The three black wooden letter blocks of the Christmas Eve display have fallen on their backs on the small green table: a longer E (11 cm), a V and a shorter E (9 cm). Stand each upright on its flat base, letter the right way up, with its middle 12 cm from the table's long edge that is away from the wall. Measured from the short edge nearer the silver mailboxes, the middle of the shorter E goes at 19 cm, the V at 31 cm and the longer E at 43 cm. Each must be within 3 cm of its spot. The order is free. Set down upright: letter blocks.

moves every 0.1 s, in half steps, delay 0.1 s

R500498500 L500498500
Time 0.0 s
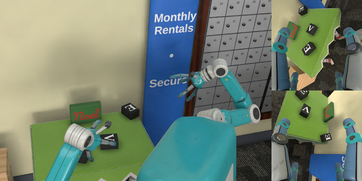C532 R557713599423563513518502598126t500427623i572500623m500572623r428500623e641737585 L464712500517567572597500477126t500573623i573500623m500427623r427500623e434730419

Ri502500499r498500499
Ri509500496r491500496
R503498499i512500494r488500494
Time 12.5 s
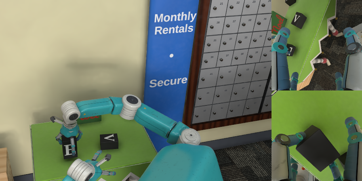C532 R427767560488597523591502541062t500462623i575500622m500538623r425500622e497729580 L464750500517567572597500477126t500573623i573500623m500427623r427500623e422762418

R501518498
R501516498
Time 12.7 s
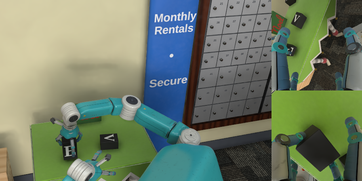C532 R427770560488596524591502541062t500462623i575500622m500538623r425500622e497730581 L464750500517567572597500477126t500573623i573500623m500427623r427500623e422762418

R502512501
R503508499
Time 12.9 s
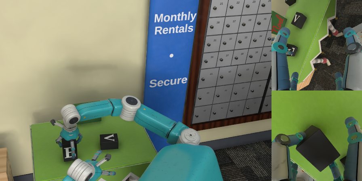C532 R427772560488596524591502541062t500462623i575500622m500538623r425500622e497731581 L464750500517567572597500477126t500573623i573500623m500427623r427500623e422762418

R500504500
R501500498
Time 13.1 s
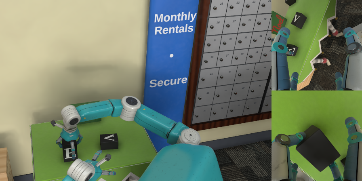C532 R427772560488596524591502541062t500462623i575500622m500538623r425500622e497731581 L464750500517567572597500477126t500573623i573500623m500427623r427500623e422762418

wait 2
Rt500505499m500492498
Rt500502500m500497500
Rt500499500m500501500
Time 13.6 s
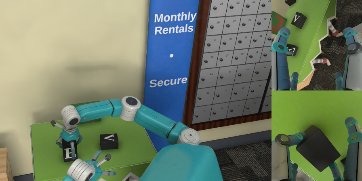C532 R427772560488596524591502541063t500462623i575500622m500539623r425500622e497731581 L464750500517567572597500477126t500573623i573500623m500427623r427500623e422762418

Rt500498500m500502500
Rt500497500m500503500
Rt500496500m500504500
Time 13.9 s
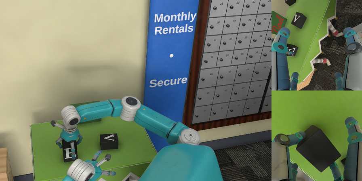C532 R427772560488596524591502541065t500461623i575500622m500540623r425500622e497731581 L464750500517567572597500477126t500573623i573500623m500427623r427500623e422762418

Rt500492500i510500495m500508500r490500495
R502494501t500493500i512500494r488500494
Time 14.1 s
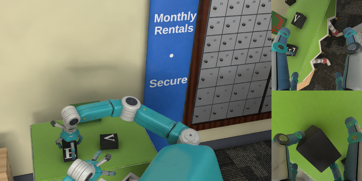C532 R427772560488596524591502541071t500458623i576500622m500542623r425500622e497731581 L464750500517567572597500477126t500573623i573500623m500427623r427500623e422762418

Ri512500493r488500493
Ri511500492r489500492
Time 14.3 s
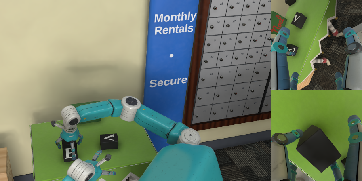C532 R427772560488596524591502541080t500453623i585500617m500547623r416500618e497731581 L464750500517567572597500477126t500573623i573500623m500427623r427500623e422762418

R501490498i509500493r490500492
R501480496i507500494
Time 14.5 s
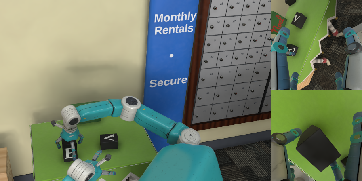C532 R427772560488596524591502541082t500452623i588500615m500548623r412500615e497731581 L464750500517567572597500477126t500573623i573500623m500427623r427500623e422762418

R504462493
R509448492500498500500i503500498
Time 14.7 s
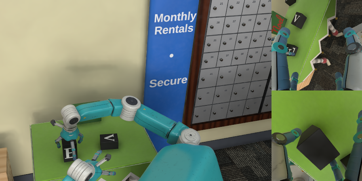C532 R427770559488596523591502541083t500452623i594500610m500548623r406500610e497729580 L464750500517567572597500477126t500573623i573500623m500427623r427500623e422762418

R522442497501490498500r498500499
R540450507501478498500e528466531
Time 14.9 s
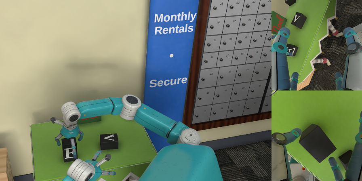C532 R428764559487596523591502542083t500452623i596500608m500548623r405500609e498726581 L464750500517567572597500477126t500573623i573500623m500427623r427500623e422762418

R565472527501460496500e556468566
R586494540502446494500e574484591
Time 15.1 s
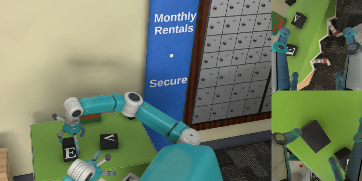C532 R433759560486596522586501551083t500452623i597500608m500548623r403500608e504722587 L464750500517567572597500477126t500573623i573500623m500427623r427500623e422762418

R601514552504434493500e586506601
R608516556506428494500e601514600
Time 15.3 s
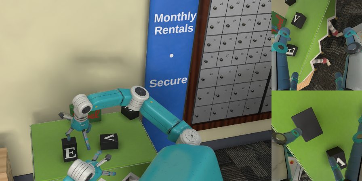C532 R443760565483597520572498569083t500452623i597500608m500548623r403500608e513722598 L464750500517567572597500477126t500573623i573500623m500427623r427500623e422762418

R613522558506426494500
R611528559506426494500
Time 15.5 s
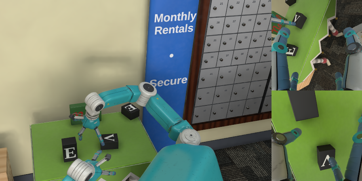C532 R452761569480596519557496582083t500452623i597500608m500548623r404500608e519723603 L465750500517567572597500477126t500573623i573500623m500427623r427500623e422762418

R607526558508428496500
R598526553509434499500
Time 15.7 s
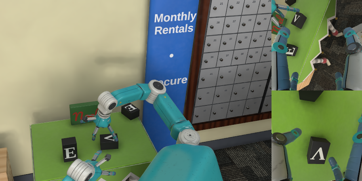C532 R464765576478596515532493595083t500452623i597500608m500548623r404500608e531726612 L464750500517567572597500477126t500573623i573500623m500427623r427500623e422762418

R576530543507446498500
R550530532505462498500
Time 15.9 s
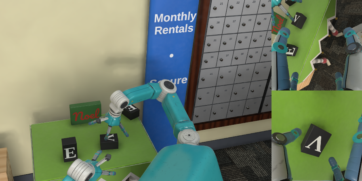C532 R476769583474596512502489599083t500452623i597500608m500548623r404500608e550729620 L464750500517567572597500477126t500573623i573500623m500427623r427500623e422762418

R525526519504478499500
R509518510
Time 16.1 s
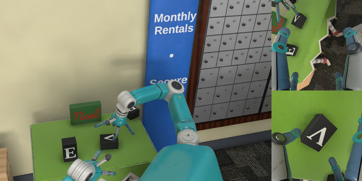C532 R480771585473596510492487599083t500452623i597500608m500548623r404500608e554730620 L464750500517567572597500477126t500573623i573500623m500427623r427500623e422762418

R501508503501498498500
hold
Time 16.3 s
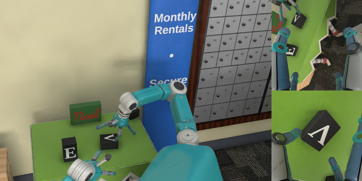C532 R481774587472596510488486598083t500452623i597500608m500548623r404500608e556731621 L464750500517567572597500477126t500573623i573500623m500427623r427500623e422762418

R500498500
hold
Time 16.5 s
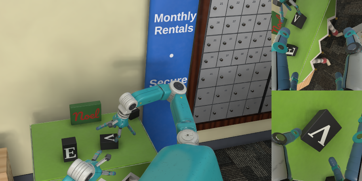C532 R481774587473596510488486598083t500452623i597500608m500548623r404500608e556731621 L464750500517567572597500477126t500573623i573500623m500427623r427500623e422762418

R500500500
R498508499
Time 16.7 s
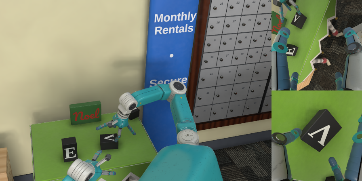C532 R481774587473596510488486598083t500452623i597500608m500548623r404500608e556731621 L464750500517567572597500477126t500573623i573500623m500427623r427500623e422762418

R496518499
R494532500
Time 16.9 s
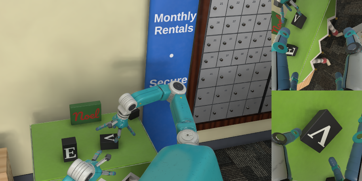C532 R480776587473596510488487598083t500452623i597500608m500548623r404500608e555731621 L464750500517567572597500477126t500573623i573500623m500427623r427500623e422762418

R491544501
R491546501
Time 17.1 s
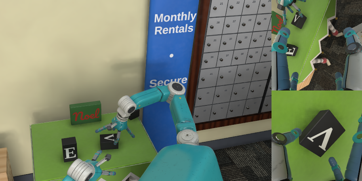C532 R480780587473596510488487598083t500452623i597500608m500548623r404500608e555732621 L464750500517567572597500477126t500573623i573500623m500427623r427500623e422762418

R496538501
R500524500
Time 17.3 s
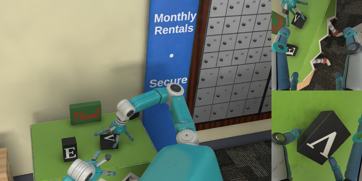C532 R479786587473596510488487598083t500452623i597500608m500548623r404500608e553735622 L464750500517567572597500477126t500573623i573500623m500427623r427500623e422762418

R500512500
R500504500
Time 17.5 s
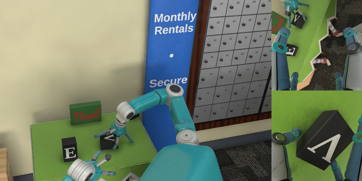C532 R478788587473596510488487598083t500452623i597500608m500548623r404500608e553736622 L464750500517567572597500477126t500573623i573500623m500427623r427500623e422762418

R502500501
hold
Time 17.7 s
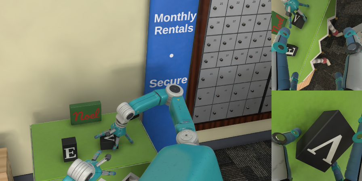C532 R479788587473596510488487598083t500452623i597500608m500548623r404500608e553736622 L464750500517567572597500477126t500573623i573500623m500427623r427500623e422762418

hold
Rt500504500m500495500
Rt500511500m500488500
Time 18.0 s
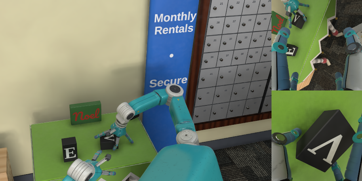C532 R479788587473596510488487598081t500453623i597500608m500547623r404500608e554736622 L464750500517567572597500477126t500573623i573500623m500427623r427500623e422762418

Rt500511500
Rt500512500m500488500
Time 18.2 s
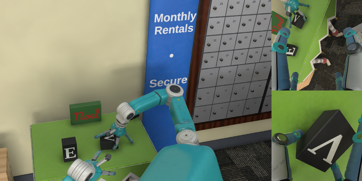C532 R479788587473596510488487598066t500460624i597500608m500540623r404500608e554736622 L464750500517567572597500477126t500573623i573500623m500427623r427500623e422762418

Rt500502499m500496499
Rt500505498i497500502m500492498r503500502
Rt500506498i494500505m500490497r506500505
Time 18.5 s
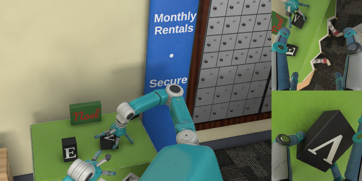C532 R479788587473596510488487598064t500461624i596500608m500539624r404500609e554736622 L464750500517567572597500477126t500573623i573500623m500427623r427500623e422762418

Rt500509498m500489497
R501496498i495500504m500489498r505500504
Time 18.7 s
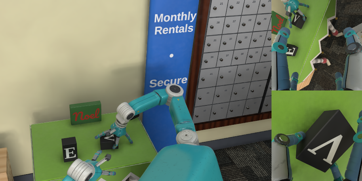C532 R479788587473596510488487598062t500462623i592500612m500537623r408500612e554736622 L464750500517567572597500477126t500573623i573500623m500427623r427500623e422762418

R499492497i495500504r505500504
R496484499501500498500i495500504r505500504
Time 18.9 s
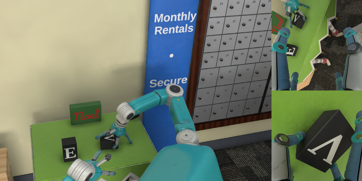C532 R479788587473596510488487598062t500462623i590500613m500537623r410500614e553736622 L464750500517567572597500477126t500573623i573500623m500427623r427500623e422762418

R492474497501500496500i494500504r506500504
R487466495501500492500
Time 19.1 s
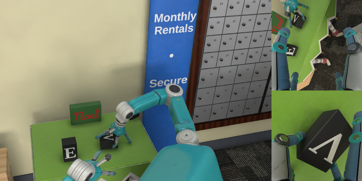C532 R478786587475596510488487598062t500462623i587500616m500538623r413500616e552736621 L464750500517567572597500477126t500573623i573500623m500427623r427500623e422762418

R477460494502502482500
R468456495503504473500i496500502r503500502
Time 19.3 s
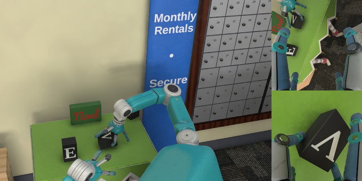C532 R475782586481598511487487598062t500462623i584500618m500537623r417500618e546735620 L465750500517567572597500477126t500573623i573500623m500427623r427500623e422762418

R460454493503502472500
R461454491505498474500i496500502r503500502
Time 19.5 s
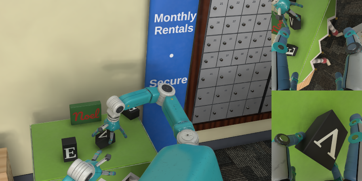C532 R471777586492599512487487598062t500462623i581500619m500537623r418500619e537733617 L464750500517567572597500477126t500573623i573500623m500427623r427500623e422762418

R465458486505486480500i496500502r501500500
R472466482505470487500
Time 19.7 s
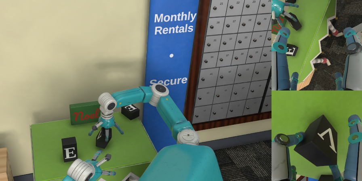C532 R468774585498599513484487598062t500462623i580500620m500537623r419500620e533732615 L464750500517567572597500477126t500573623i573500623m500427623r427500623e422762418

R477476480505450491500i497500501e470474477
R481482476506434494500i497500501r503500501e481472483
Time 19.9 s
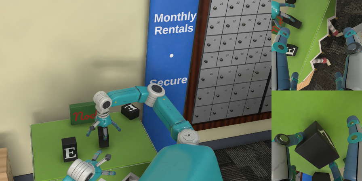C532 R465771583501599515464486592062t500462623i578500621m500537623r419500619e526729611 L464750500517567572597500477126t500573623i573500623m500427623r427500623e422762418

R485488476506424494500e483486488
R488494475507420492500r504500502e483496488
